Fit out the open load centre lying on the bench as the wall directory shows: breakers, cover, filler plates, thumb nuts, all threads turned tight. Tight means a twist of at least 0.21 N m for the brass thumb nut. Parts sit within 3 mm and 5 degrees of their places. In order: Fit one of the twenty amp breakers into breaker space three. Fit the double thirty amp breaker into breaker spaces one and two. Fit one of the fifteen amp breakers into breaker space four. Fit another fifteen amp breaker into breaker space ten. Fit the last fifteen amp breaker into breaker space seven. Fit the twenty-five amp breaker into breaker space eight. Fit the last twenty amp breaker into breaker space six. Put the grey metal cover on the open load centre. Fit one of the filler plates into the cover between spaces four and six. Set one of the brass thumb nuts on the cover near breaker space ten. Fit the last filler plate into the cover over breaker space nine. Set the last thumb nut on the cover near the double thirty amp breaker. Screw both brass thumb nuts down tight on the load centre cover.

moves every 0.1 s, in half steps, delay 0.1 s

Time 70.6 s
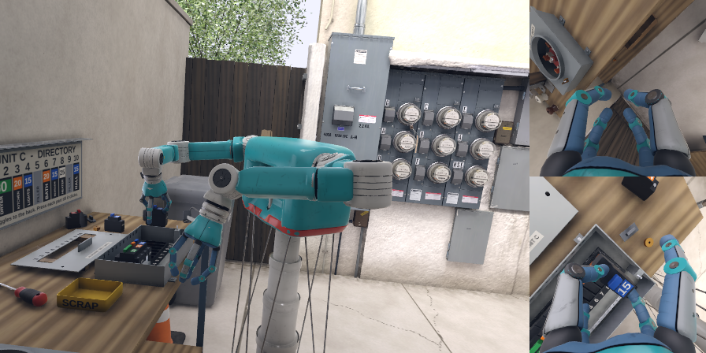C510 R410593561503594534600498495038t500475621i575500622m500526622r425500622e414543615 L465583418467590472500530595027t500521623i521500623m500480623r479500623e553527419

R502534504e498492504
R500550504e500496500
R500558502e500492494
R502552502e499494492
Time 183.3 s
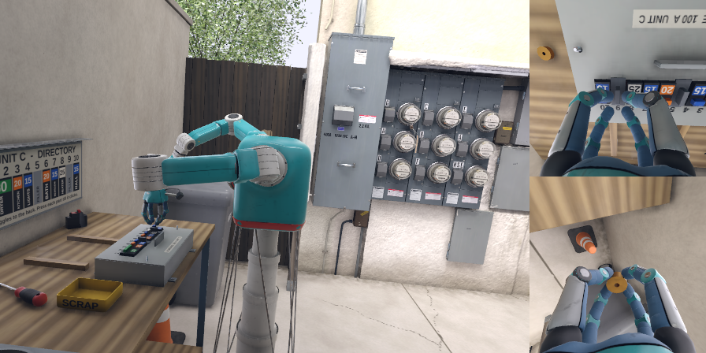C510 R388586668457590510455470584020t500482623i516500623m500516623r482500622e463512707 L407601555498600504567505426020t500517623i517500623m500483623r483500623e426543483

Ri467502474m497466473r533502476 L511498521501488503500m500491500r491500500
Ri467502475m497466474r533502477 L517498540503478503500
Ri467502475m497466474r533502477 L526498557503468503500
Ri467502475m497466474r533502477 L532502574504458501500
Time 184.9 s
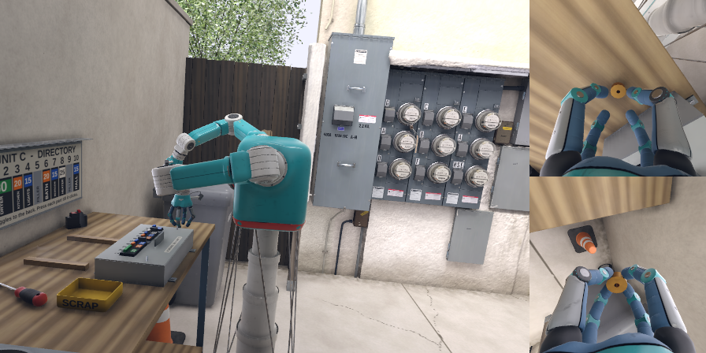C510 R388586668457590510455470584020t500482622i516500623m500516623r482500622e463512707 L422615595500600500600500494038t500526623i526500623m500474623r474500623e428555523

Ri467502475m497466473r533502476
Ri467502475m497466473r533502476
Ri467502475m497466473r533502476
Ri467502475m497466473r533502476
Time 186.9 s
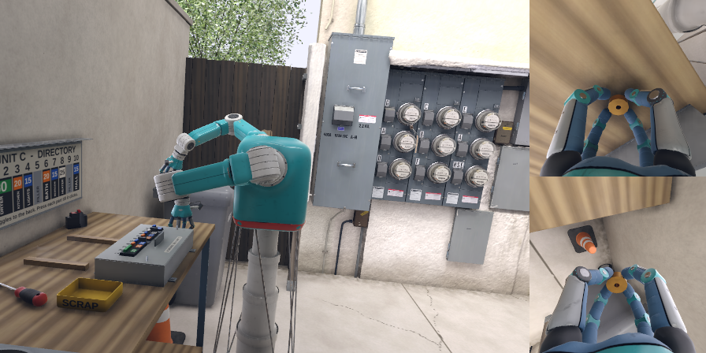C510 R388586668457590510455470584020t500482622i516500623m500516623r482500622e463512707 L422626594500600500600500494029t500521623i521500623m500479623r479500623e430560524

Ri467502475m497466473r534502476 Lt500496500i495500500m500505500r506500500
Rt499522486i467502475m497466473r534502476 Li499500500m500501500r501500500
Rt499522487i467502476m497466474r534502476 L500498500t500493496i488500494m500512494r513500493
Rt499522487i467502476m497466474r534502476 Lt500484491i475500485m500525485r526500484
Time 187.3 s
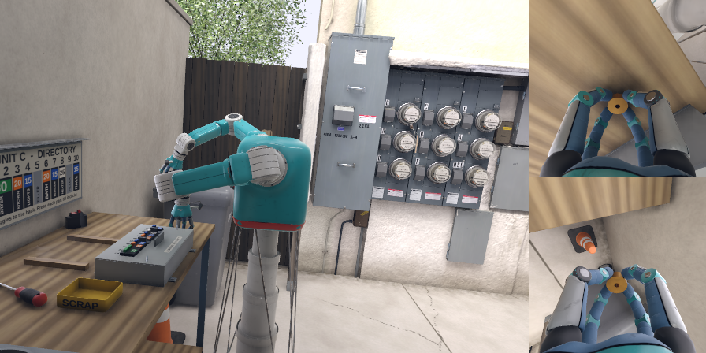C510 R388586668457590510455470584020t500482622i516500623m500516623r482500622e463512707 L423626594500600500600500494025t500519623i519500624m500481624r481500624e430560524

Rt499522486i467502475m497466473r534502476 Lt500476484i465500474m500534474r535500473
Rt499522486i467502475m497466473r534502476 Lt500477486i466500475m500533476r534500475
Rt499522486i467502475m497466473r534502476 Lt500478486i467500476r533500476
Rt499522487i467502476m497466474r534502476 Lm500532477
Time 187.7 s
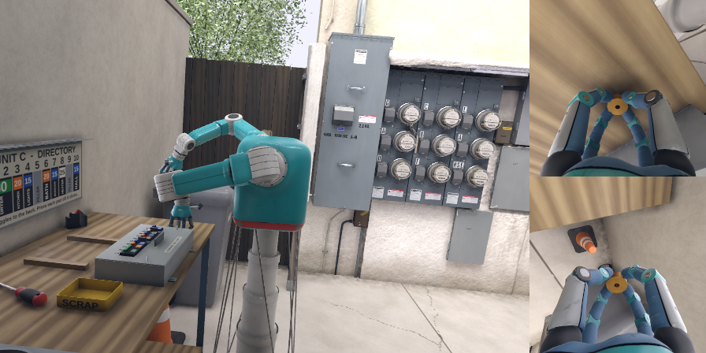C510 R388586668457590510455470584020t500482622i516500623m500516623r482500622e463512707 L422626594500600500600500494021t500517622i517500622m500483622r483500622e430560524

Rt499522487i467502476m497466474r534502476
Rt499522487i467502476m497466474r534502476
Ri467502475m497466473r534502476 L503490499
Ri467502475m497466473r534502476 L501474498502498501500
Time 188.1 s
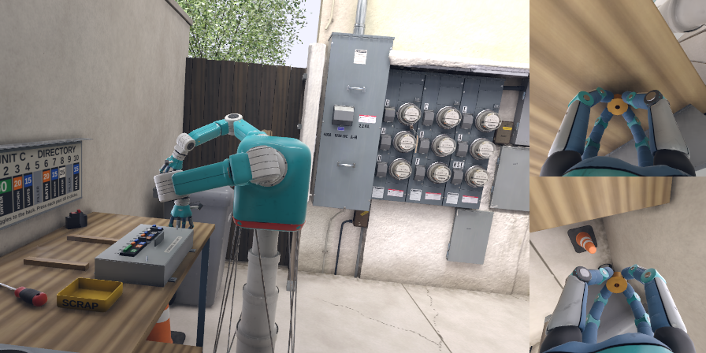C510 R388586668457590510455470584020t500482622i516500623m500516623r482500622e463512707 L422626594500600500600500494021t500517622i517500622m500483622r483500622e430560524

Rt499522487i467502476m497466474r534502476 L501460492503490503500
Rt499522487i467502476m497466474r534502476 L501452481505474504500
Rt499522487i467502476m497466474r534502476 L500448470507458505500
Rt499522487i467502476m497466474r534502476 L500442460508444507500
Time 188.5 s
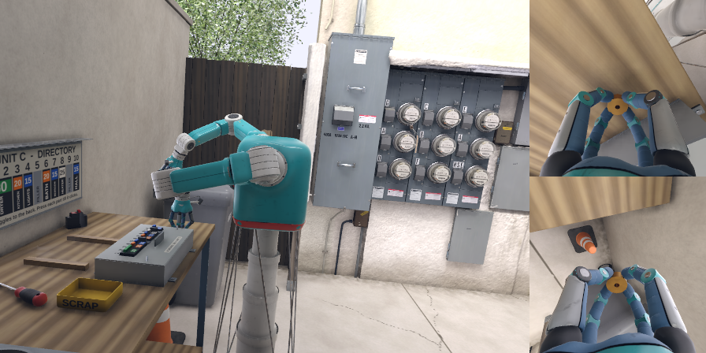C510 R388586668457590510455470584020t500482622i516500623m500516623r482500622e463512707 L422617592498600503600502508021t500517622i517500622m500483622r483500622e427556517

Rt499522487i467502476m497466474r534502476 L501436451512434509500e489494432
Rt499522487i467502476m497466474r534502476 L501432445517424506500
R503490499t499522487i467502476m497466474r534502476 L501434441518418504500
R504474495502498501500t499522487i467502476m497466474r534502476 L500442438518418503500
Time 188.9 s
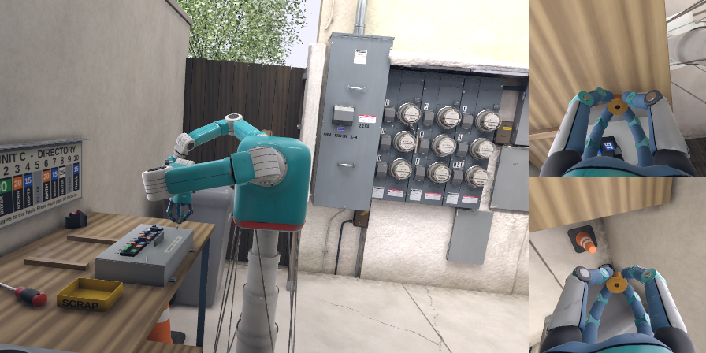C510 R388586668457590510455470584020t500482622i516500623m500516623r482500622e463512707 L422604581489599510583503556021t500517622i517500622m500483622r483500622e426555502

R507468486503490499500t499522487i467502476m497466474r534502476 L501456441519418501500
R515474465507476494500t499522487i467502476m497466474r534502476 L501468441518416498500
R525488443512462490500t499522487i467502476m497466474r534502476 L501478441517416496500e517526442
R531494422517450489500t499522487i467502476m497466474r534502476 L499488440517416494500
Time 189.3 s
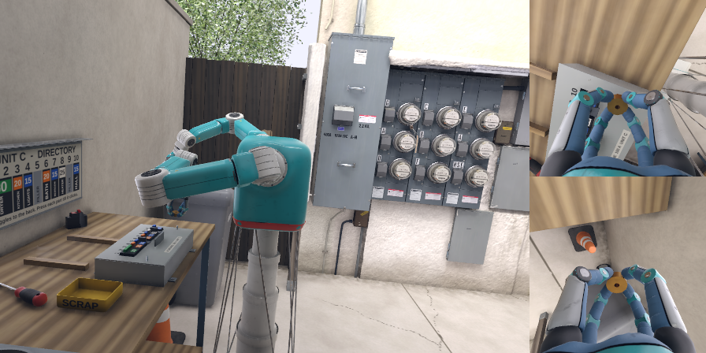C510 R390581663459591508444468576020t500482622i516500623m500516623r482500622e462509706 L422595568481597515534492594021t500517622i517500622m500483622r483500622e428558488

R535496406519440488500t499522487i467502476m497466474r534502476 L501496441518416492500
R540496393519430488500t499522487i467502476m497466474r534502476e458484463 L501498441518418492500e524512443
R545498386519422490500t499522487i467502476m497466474r534502476e454482457 L501498441516418491500e521500444
R548498383517420494500t499522487i467502476m497466474r534502476e452486452 L499496440516418491500e524508447
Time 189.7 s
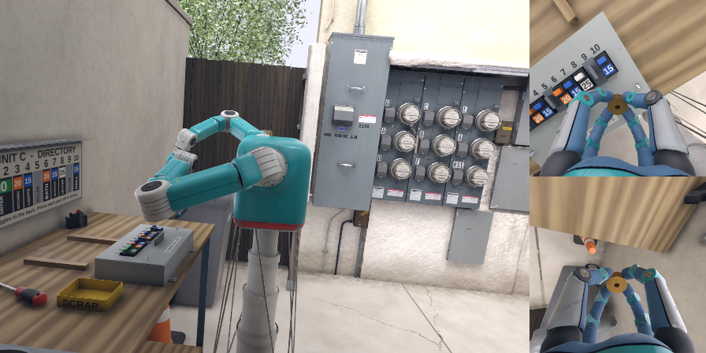C510 R398581642464593502413466536020t500482622i516500623m500516623r482500622e453506698 L421595555477596515473479594020t500517622i517500622m500483622r483500622e433561475

R549498382518418496500t499522487i467502476m497466474r534502476e448488444 L501498441516418491500e524498447
R547496381518418498500t499522487i467502476m497466474r534502476e445488435 L501498441516416491500e524492447
R547496381518418496500t499522487i467502476m497466474r534502476e445488424 L501498441514416490500
R549496382518420496500t499522487i467502476m497466474r534502476e448488412 L500498442515418489500e532508454
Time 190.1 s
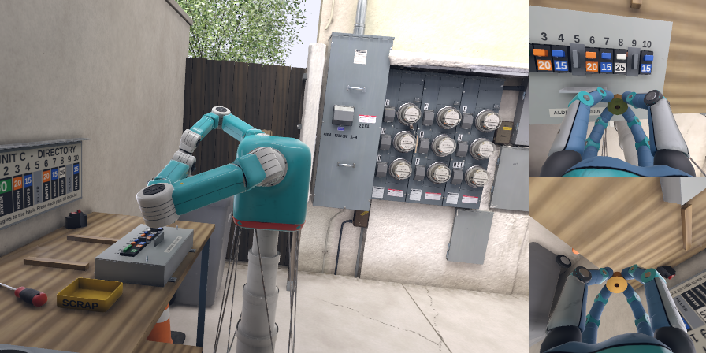C510 R408581619467594494408467481020t500482622i516500623m500516623r482500622e445504688 L421595543475596513428473563020t500517622i517500622m500483622r483500622e437561466

R546502383519420494500t499522487i467502476m497466474r534502476e449492402 L498498442515418489500e529490451
R545510386521420491500t499522487i467502476m497466474r534502476 L499496440514418490500e531488452
R542522394522426487500t499522487i467502476m497466474r534502476 L501496441512418490500e533498459
R536534404521434484500t499522487i467502476m497466474r534502476 L500498442513416488500
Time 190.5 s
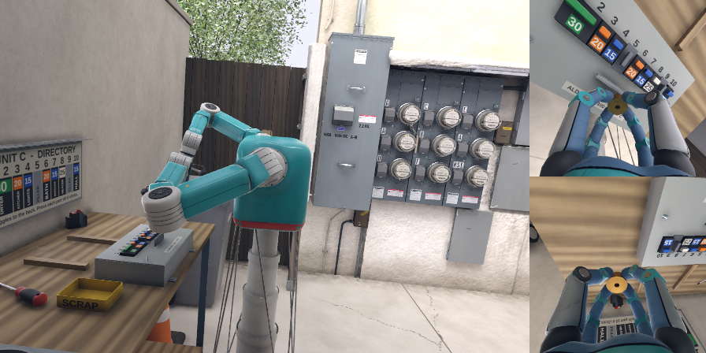C510 R419583591479597491440480423020t500482622i516500623m500516623r482500622e431503660 L421595528476597508403476498020t500517622i517500622m500483622r483500622e446560454

R531544418518444481500t499522487i467502476m497466474r534502476 L498498442511416487500e533486459
R527544433513452482500t499522487i468502476m497466474r534502476 L498496442509418486500e531476458
R522542446510460485500t499522486i468502476m497466473r534502475 L498494442509418486500e533484463
R517540461509470488500t499522486i468502476m497466473r534502475 L500496442509416486500e533492470
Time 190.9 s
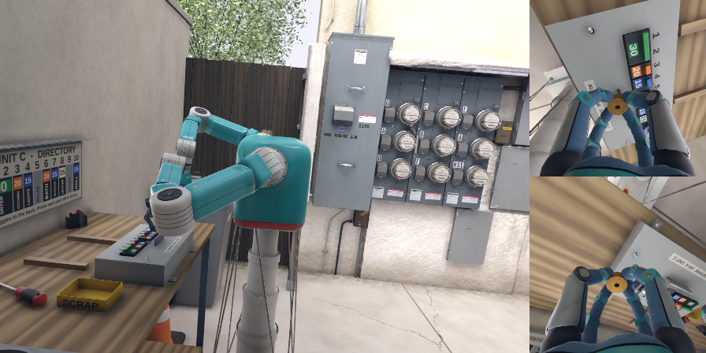C510 R426592574495600497475496403020t500482622i516500623m500516623r482500622e426512642 L420594515482598503421488439020t500517622i517500622m500483622r483500622e453558446

R510538474505482493500t499522487i468502476m497466474r534502476 L498496442507418486500
R506530489501492496500t499522487i468502476m497466474r534502476 L499494446506422485500
R503520499t499522487i468502476m497466474r534502476 L499494451504428484500
R500508500t499522486i468502476m497466473r534502475 L499494457501436485500e517480483
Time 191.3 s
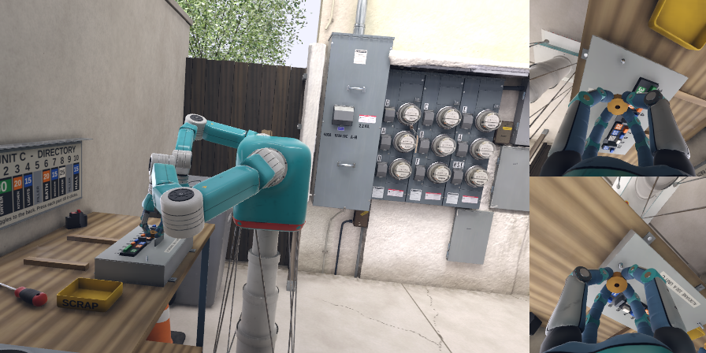C510 R428600570500600500486500401020t500482622i516500623m500516623r482500622e425518637 L420594503492600501469499405020t500517622i517500622m500483622r483500622e460556440

Rt499522486i468502476m497466473r534502475 L500500461500446489500e515470482
Rt499522487i468502476m497466474r534502476 L500508470498458493500e514482486
Rt499522487i468502476m497466474r534502476 L501514481500472494500
R502496501500498500500i468502476m497466473r534502475 L501518492501486496500
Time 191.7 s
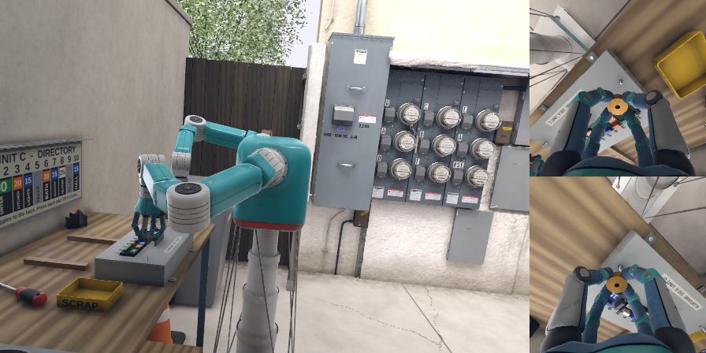C510 R428601570500600500486500401020t500482622i516500623m500516623r482500622e425518637 L420595495499600500506500400020t500517622i517500622m500483622r483500622e463552437

Rt499522486i468502476m497466473r534502475 L501516496500494500500
R502498501t499522486i468502476m497466473r534502475 L502508501
Rt499522487i468502476m497466474r534502476
Rt499522487i468502476m497466474r534502476
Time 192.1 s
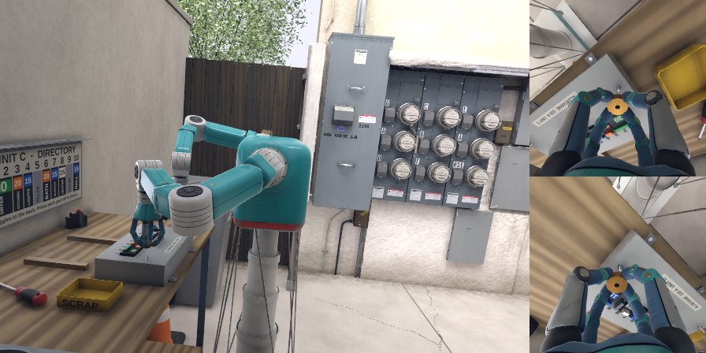C510 R428601570500600500487500401020t500482622i516500623m500516623r482500622e425518637 L420598495500600500511500401020t500517622i517500622m500483622r483500622e463554437

Ri468502476m497466473r534502475
Rt499522486i468502476m497466473r534502475
Rt499522486i468502476m497466473r534502475
Rt499522487i468502477m497466474r534502476
Rt499522487i468502477m496466474r534502476
R503500499i468502476m496466473r534502475 L503498499500498500500
R505510493500496500500t499522486i468502476m496466473r534502475 L503502499500492500500
R505520491502492501500t499522486i468502476m496466473r534502475 L503508497500484500500
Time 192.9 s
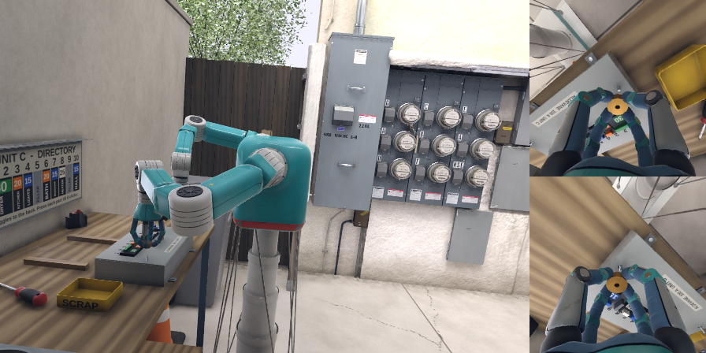C510 R428602569500600500488500401020t500482622i516500623m500516623r482500622e425519636 L420599494500600500513500401020t500517622i517500622m500483622r483500622e464554437

R505526493502492501500t499522487i468502477m496466474r534502476 L501512496500478500500
R504526495500496500500t499522487i468502477m496466474r534502476 L501514496500478500500
R503522497i468502476m496466473r534502475 L503518499500484500500
R502516501t499522486i468502476m496466473r534502475 L503522499500490500500
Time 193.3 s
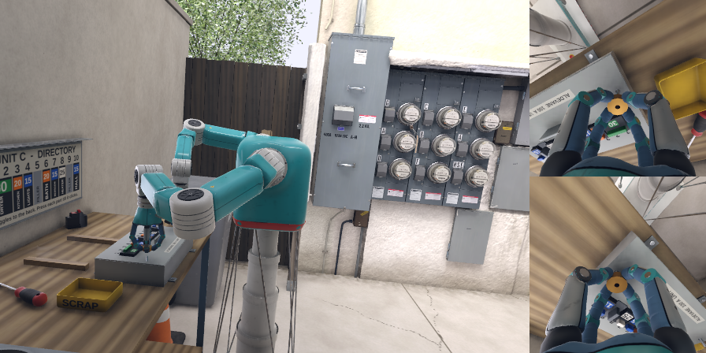C510 R429608568500600500492500400020t500482622i516500623m500516623r482500622e424523634 L420603494500600500527500404020t500517622i517500622m500483622r483500622e465556437

R502512501t499522486i468502476m496466473r534502475 L503522499
R502510501t499522487i468502477m496466474r534502476 L502516501
Ri468502476m496467474r533502476 L502512501
Rt499522487i468502477m496467475r533502477 L502510501
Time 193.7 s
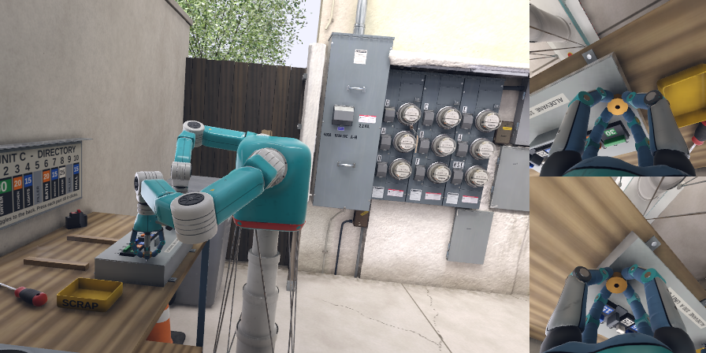C510 R429610568500600500491500400020t500482622i516500622m500516622r482500622e424524633 L420607494500600500529500404020t500517622i517500622m500483622r483500622e466558437

Rt499522487i468502477m496467475r533502477
Rt499522487i468502477m496467475r534502476
Rt499522487i468502477m496467475r534502476
Rt499522487i468502477m496467475r534502476
R504504501500516500500t499522487i468502477m496467475r533502477 L502498501500518500500
R502504501500560500500t499522487i468502477m496467475r533502477 L502498501500560500500
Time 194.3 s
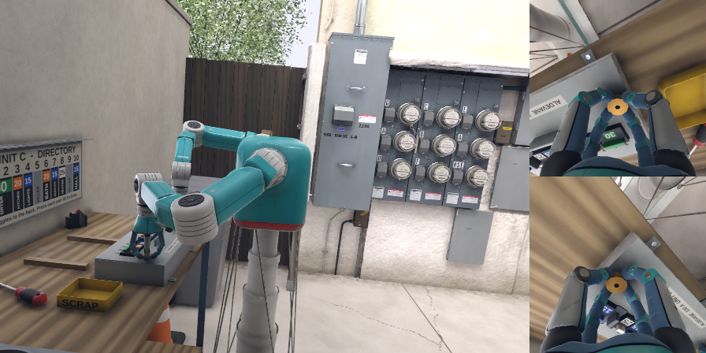C510 R429610568500600500491500400020t500482622i516500622m500516622r482500622e424524633 L420608494500600500529500404020t500517622i517500622m500483622r483500622e466558437

R502504501497596501500t499522487i468502477m496467475r533502477 L502500501500596500500
R504502501497610501500t499522487i468502477m496467475r534502476e501494498 L503498503502608501500
R503502503497612501500t499522487i468502477m496467475r534502476 L503498503502610501500
R504504501498612499500t499522487i468502477m496467475r534502476 L503500503502612501500
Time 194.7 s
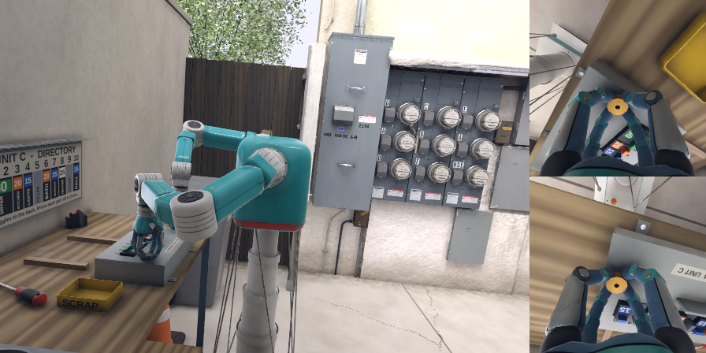C510 R429610568500600500429500429020t500482622i516500622m500516622r482500622e424523633 L420608494500600500460500408020t500517622i517500622m500483622r483500622e465555437

R504502501498612499500t499522487i468502477m496467475r533502476e501494496 L503498503500612500500
R504502501497612501500t499522487i468502477m496467475r533502477 L503498503501612498500
R504502501497612501500t499522487i468502477m496467475r534502476 L505498504503612499500
R506502502496612500500t499522487i468502477m496467475r534502476 L506498502502612501500
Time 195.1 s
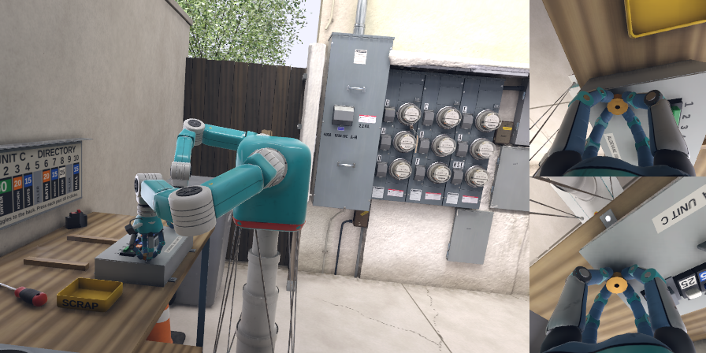C510 R428610568500600500400500504020t500482622i516500622m500516622r482500622e424522632 L420608494500600500405500468020t500517622i517500622m500483622r483500622e464552436

R506502502496614500500t499522487i468502477m496467475r534502476 L506498502502612501500
R506502502498614499500t499522487i468502477m496467475r534502476e501492496 L506498502500612500500
R506502500498612499500t499522487i468502477m496467475r534502476 L506498502500612500500
R506502500497612501500t499522487i468502477m496467475r534502476 L507498503503612499500
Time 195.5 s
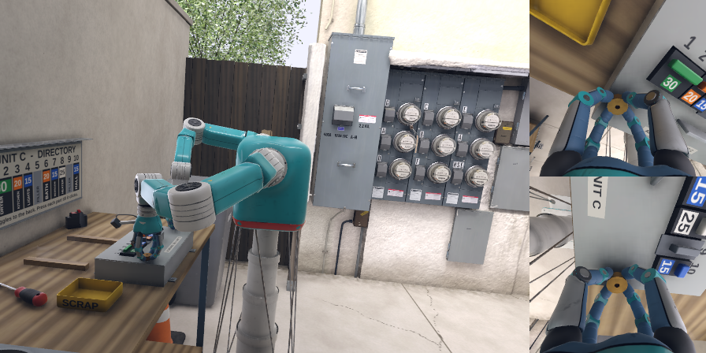C510 R428610568500600500429500570020t500482622i516500623m500516622r482500622e425521632 L420608494500600500408500539020t500517622i517500622m500483622r483500622e464551436

R506502500497612501500t499522487i468502477m496467475r533502477 L508498501503612499500
R504502500497612501500t499522487i468502477m496467475r533502477e503490493 L506498500502612501500
R505502498496612500500t499522487i468502477m496467475r533502476 L506498500500612500500
R505502498496612500500t499522487i468502477m496467475r533502477 L506498500501612498500
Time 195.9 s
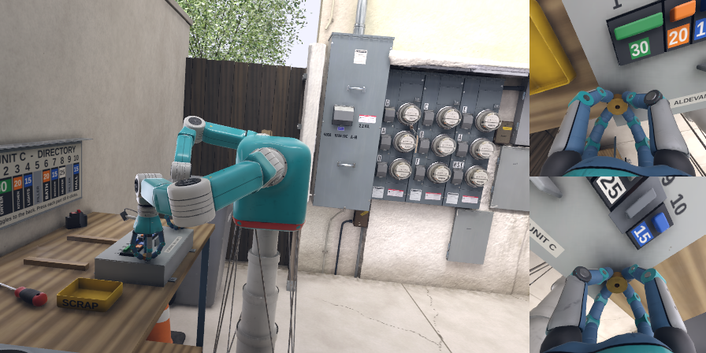C510 R429610568500600500514500599020t500482622i516500623m500516622r482500622e425518631 L420608494499600500477500597020t500517622i517500622m500483622r484500622e464548436

R505500498497612501500t499522487i468502477m496467475r533502477 L506498500501612498500
R505500498497614501500t499522487i468502477m496467475r533502478e505486487 L506498500502612501500
R503500497496614500500t499522487i468502477m496467475r533502477 L506498500502610501500
R503500497496612500500t499522487i468502477m496467475r533502476 L506498500501610498500
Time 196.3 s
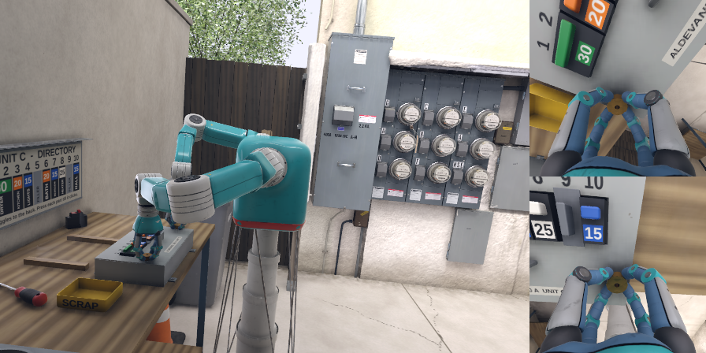C510 R429610568500600500583500556020t500482622i516500623m500516622r483500622e426516629 L420608494499600500557500582020t500517622i517500622m500483622r484500622e463546435

R503500497497612501500t499522487i468502477m496467475r534502476 L504498500501612498500e496484500
R503500497497612501500t499522487i468502477m496467475r533502476 L504498500500612500500i466499475m501532478r532499477
R503500497496612500500t499523487i468502477m496467475r533502477 L504498500500612500500
R501500498496612500500t499523486i468502476m496467475r533502476e507482486 L504498500500612500500
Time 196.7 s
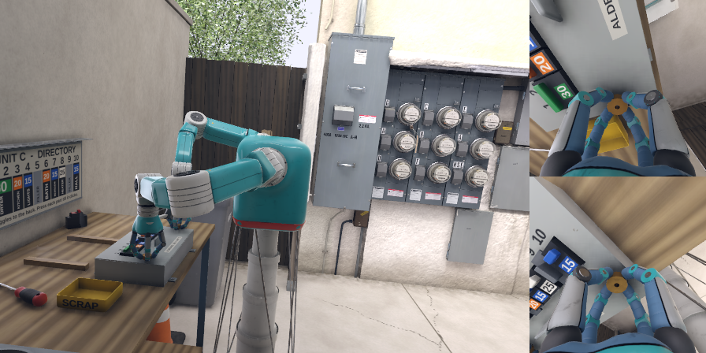C510 R429610568500600500597500477020t500482622i516500623m500516622r483500622e427513627 L420608494499600500599501514020t500517622i517500622m500483622r483500622e463543436

R501500498498612499500t499523486i468502477m496467475r533502476 L504498500503612499500
R501500498498614499500t499523486i468502477m496467475r533502476 L504498500503612499500
R501498498497596501500t499523486i468502477m496467475r533502476 L504498500500594500500
R503498499497552501500t499523486i468502477m496467475r534502476 L504498500500552500500
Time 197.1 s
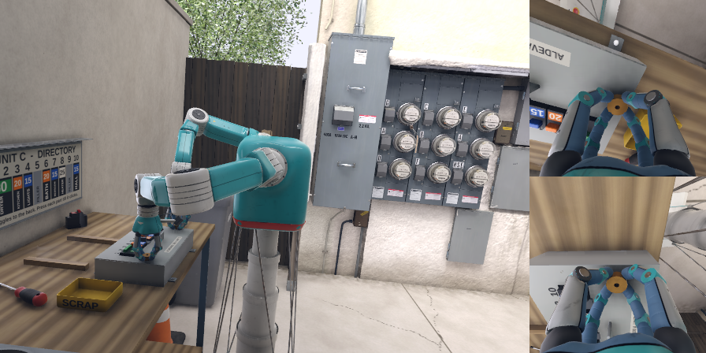C510 R429610568500600500549500413020t500482623i516500623m500516622r483500622e429509624 L420608494500600500578500437020t500517622i517500622m500483622r483500622e462542436

Rt499523486i468502477m496467475r533502476
R503500499500504500500t499523486i468502477m496466474r533502477
Rt499523486i468502476m496467474r533502476
Rt499523486i468502477m496467475r533502476
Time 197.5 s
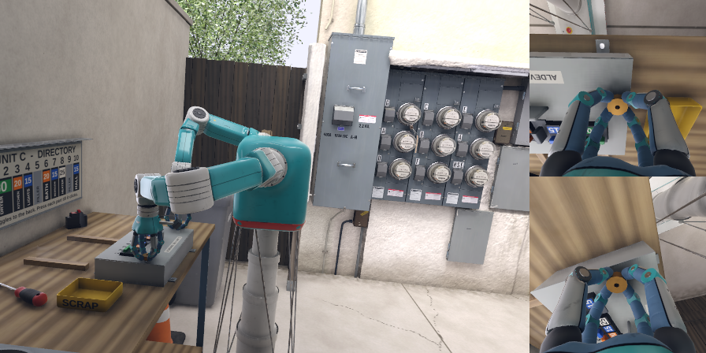C510 R429610568500600500536500407020t500482623i516500623m500516622r482500622e429509624 L420608494500600500568501427020t500517622i517500622m500483622r483500622e462542436

Rt499515493i479501488m498478487r522501488 Lt500486493i478499487m500521488r521499488
Rt500503499i496500499m499496499r504500499 Lt500498499i496500499m500504499r504500499
Rt500499500i501500500m500501500r499500500 Lt500501500i501500500m500499500r499500500
Rt500498500i502500500m500502500r498500500 Lt500502500i502500500m500498500r498500500
Rt500497499i503500499m500503499r497500499 Lt500503500i503500500m500497500r498500500
Rt500494500i507500500m500508500r494500500 Lt500506500i507500500m500494500r493500500
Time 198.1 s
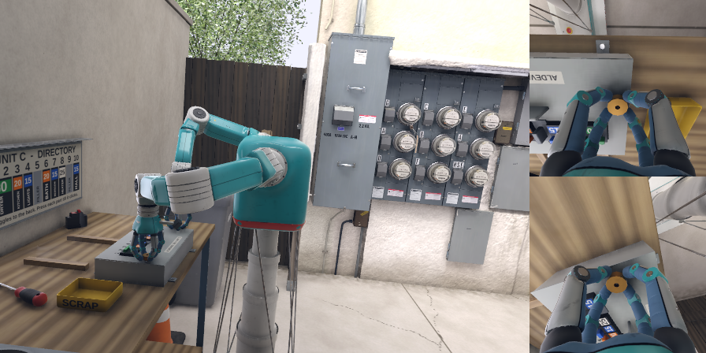C510 R429610568500600500536500407026t500479623i519500623m500518623r480500623e429509624 L420608494500600500568500427026t500519622i519500623m500480623r480500623e462542436

Rt500491500i510500500m500510500r492500500 L502498501t500507501i508500500m500492500r491500500
Rt500495501i508500501 Lt500506501i507500500r493500500
Rt500498500i504500500 Lm500496500
Lt500502500r499500500
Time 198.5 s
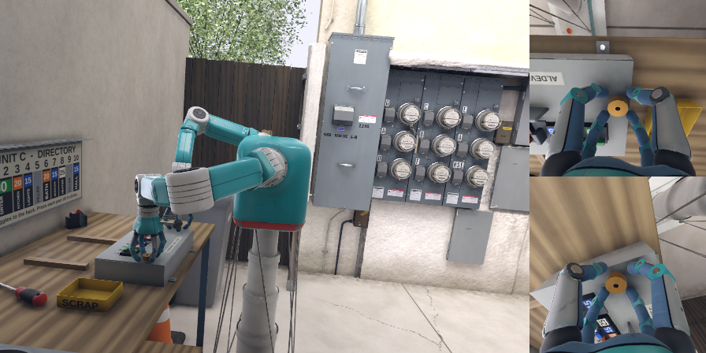C510 R429611568500600500536500407042t500472623i528500623m500528623r472500623e429509624 L420608494500600500568500427041t500527623i527500623m500472623r472500623e462542436

R500496500500482500500 L500496500500482500500
R502496501502440501500 L502496501498440499500t500501500
R502494501502404501500 L502498501498406499500
R502494501503392499500 L502498501497392501500
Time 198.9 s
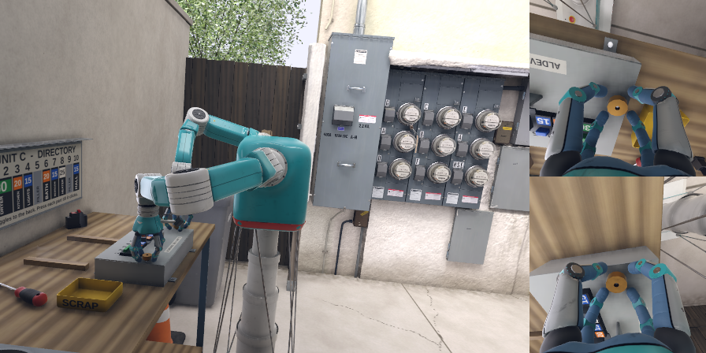C510 R429610568500600500570500428043t500472623i528500623m500528623r472500623e428511625 L420608494500600500591500459043t500528623i528500623m500472623r472500623e462543436

R501494503503390499500 L503496499500388500500
R501496503502388501500 L502496501500388500500
R502496501502388501500 L502496501498388499500
R502496501504390501500 L502498501498390499500
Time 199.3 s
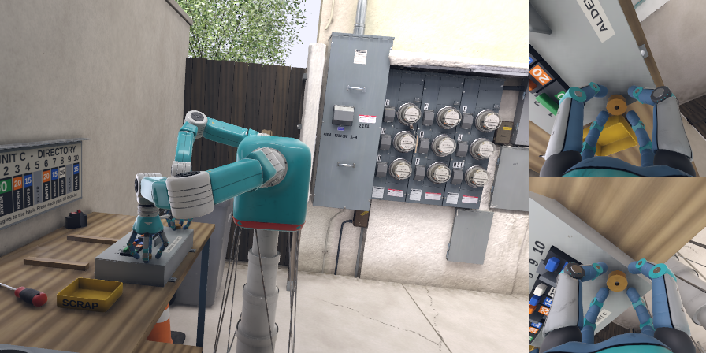C510 R429610568500600500600500503043t500472623i528500623m500528623r472500623e426514629 L421608494500600500592500540043t500528623i528500623m500472623r472500623e463545436

R500496500504390501500 L502498501500390500500
R502498501503388499500 L502498501500388500500e499502502
R502498501503388499500 L502496501498388499500
R500498500502388501500 L500496500498388499500
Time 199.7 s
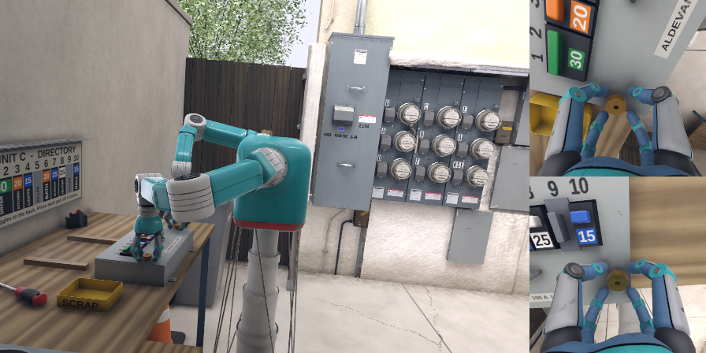C510 R429609568500600500565500576043t500472623i528500623m500528623r472500623e425517631 L421608494500600500532500595043t500528623i528500623m500472623r472500623e463546436

R502498501502390501500 L502498501498390499500
R502498501504390500500 L502498501497390501500
R502498501504388500500e499502502 L502498501499388502500
R503498499503388499500 L502498501500388500500
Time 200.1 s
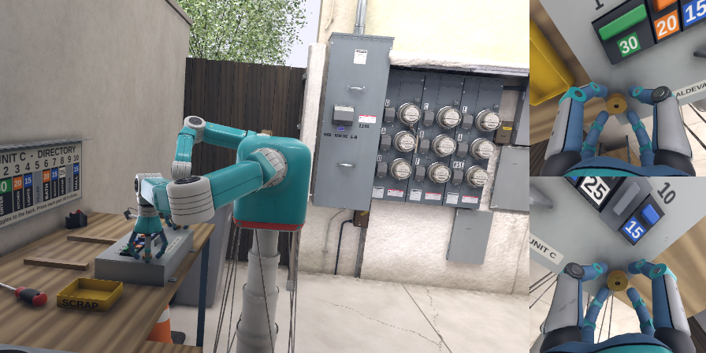C510 R429609568500600500488500599043t500472623i528500623m500528623r472500623e425519632 L421608494500600500452500588043t500528623i528500623m500472623r472500623e464548436

R503498499503388499500 L501498498498388499500
R500498500503390499500 L500496500498390499500
R499498502502390501500 L502498501500390500500
R502496501502388501500 L502498501500388500500
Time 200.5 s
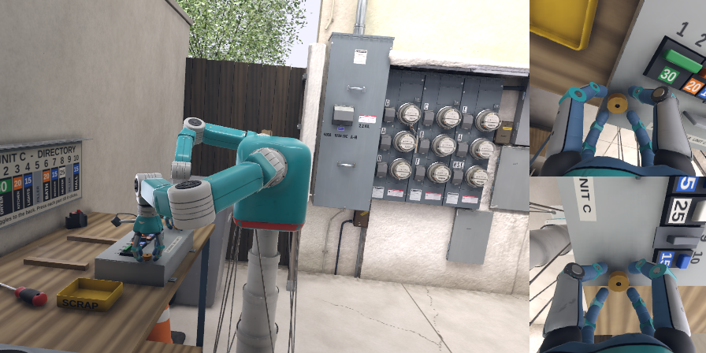C510 R429609568500600500418500558043t500472623i528500623m500528623r472500623e424521633 L420608494500600500403500524043t500528623i528500623m500472623r472500623e464551436

R503496499503388499500 L502498501498388499500
R501498498503390499500 L500496500498388499500
R500498500503390499500 L500496500498390499500
R502498501502388501500e500500500 L500498500498390499500
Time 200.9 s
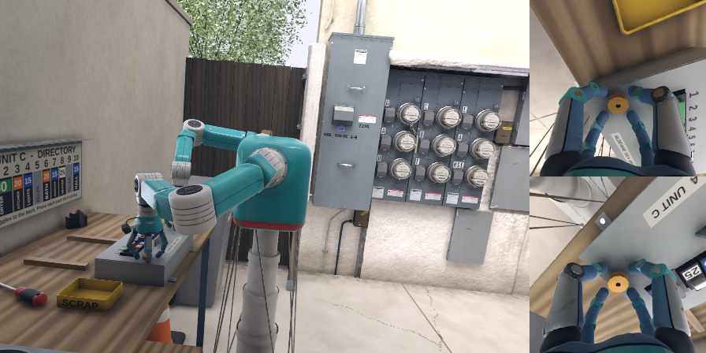C510 R429609568500600500402500479043t500472623i528500623m500528623r472500623e424523634 L420608494500600500417500444043t500528623i528500623m500472623r472500623e465553436

R502498501502388501500t500501500i499500500m500499500r501500500 L503498499500388500500t500499500i498500500m500502500r503500500
R503498499504388500500t500509497i488500496m500488496r512500496 L503498499499388502500t500491497i487500496m500513496r514500495
R503498499504390500500t500504500i496500500m500496500r504500500 L502498501498388499500t500496500i496500500m500505500r504500500
R503498499503390499500m500498501r502500501 L500498500498390499500t500494498i491500497m500509497r509500497
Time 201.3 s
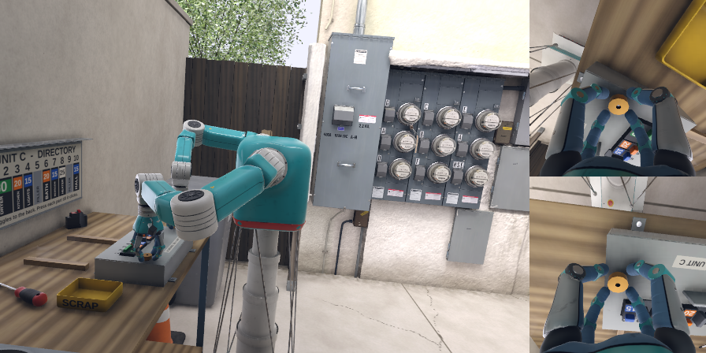C510 R429609568500600500450500413031t500478622i521500621m500522621r478500621e424524633 L421608494500600500486500401030t500522622i521500621m500479621r479500621e465557437

R502498501502406501500t500503499i495500499m500496499r504500499 L501498498498406499500t500490496i485500493m500515493r515500493e502506501
R502498501502448501500t500500501i500500501m500501501r499500501 L503496499500448500500t500481490i474500485m500526485r527500484
R502496501500484500500t500503501i497500501m500497501r503500501 L503496499t500480489i472500482m500528482r530500480
Rt500502501i498500501 Lt500482490r529500481
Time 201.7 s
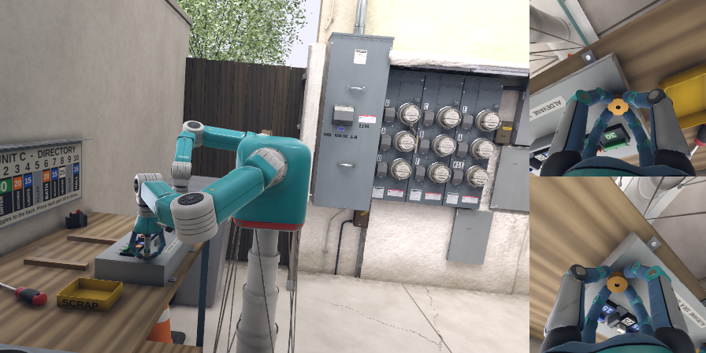C510 R429609568500600500492500400031t500478623i521500623m500522623r478500623e424524634 L420608494500600500529500404021t500517620i517500620m500483620r482500620e466558437

Rt500505500i496500500m500496500r504500500 Li474500483
Rt500502499i497500499r503500499 Lt500484490i475500484m500525484r527500482
Rt500511495i485500493m500484493r516500493 Lt500488494i481500489m500519489r521500488
Rt500518490i475500485m500474485r526500485 Lt500486492i478500487m500522487r524500485
R502498501500518500500t500521488i471500481m500471481r530500481 L502496501500516500500t500484491i475500484m500525484r527500483
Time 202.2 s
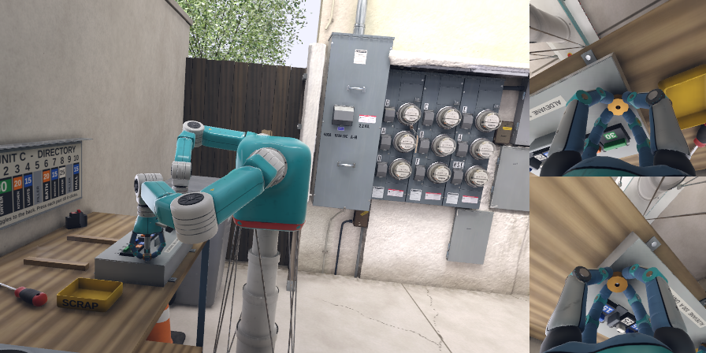C510 R429609568500600500492500400022t500483622i517500622m500518622r482500622e424524634 L420608494500600500529500404021t500517620i517500620m500483620r482500621e466558437

R502496501500560500500 L502496501500558500500t500482489i474500482m500527482r529500481
R502496501497594501500i473500482 L502496501502596501500t500486492i479500487m500521487r523500486
R502496501497608501500t500518489i474500483m500474483r527500483e501492496 L502496501502610501500t500489495i482500491m500518491r520500490
R502496501497610501500t500515492i478500487m500478487r523500487 L502496501502610501500
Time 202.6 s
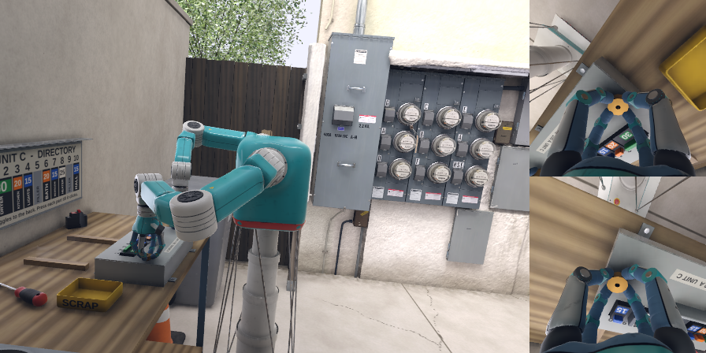C510 R429609568500600500437500422021t500483622i516500622m500518622r482500622e424524634 L420608494500600500470500405021t500518620i517500620m500483620r482500621e465555437

R502496501497612501500t500516491i476500485m500476485r525500485 L502496501502610501500m500518490r520500489
R502496501497612501500 L502496501500612500500
R501496503496610500500t500517490i475500484m500474484r526500484e501492496 L502496501500612500500
R501496503496610500500t500519488i472500481m500471481r529500481 L504496501502610501500
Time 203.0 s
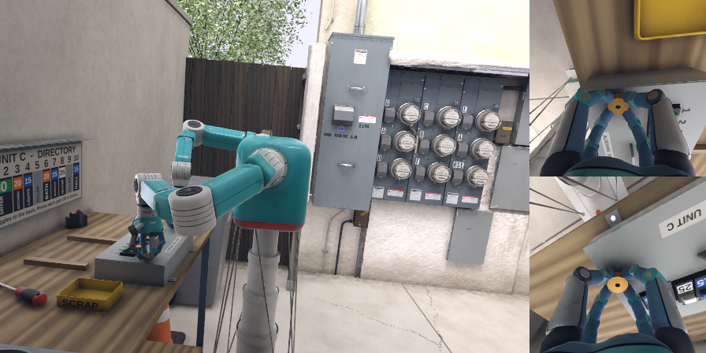C510 R429610568500600500400500494021t500483622i517500622m500518622r482500622e424522633 L420608494501600500409500458022t500518621i517500621m500483621r482500621e464553436

R503496503497612501500t500522486i469500477m500469477r532500477 L503496503502610501500
R503496503497612501500i469500478 L503496503502612501500
R503496503497612501500r531500478e501492496 L503496503502612501500t500486492i478499487m500521487r523499486
R503494503497612501500m500469478 L504496501502610501500t500484490i475499484m500524484r526499483
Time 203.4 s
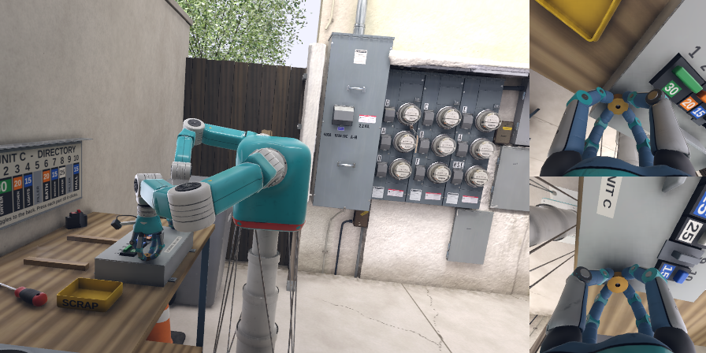C510 R429610568500600500429500570021t500483622i517500622m500517622r483500622e425521633 L420608494500600500408500538021t500518621i517500621m500483621r482500621e464550436

R504494501497610501500e503488493 L504496501502610501500t500482489i473499481m500527482r528499480
R504494501497610501500 L506496502500612500500i473499481
R504494501497612501500 L506496502500612500500t500484491i476499484m500524485r526499483
R506494502496612500500e503488493 L506496502502612501500t500482489i473499482m500526482r528499481
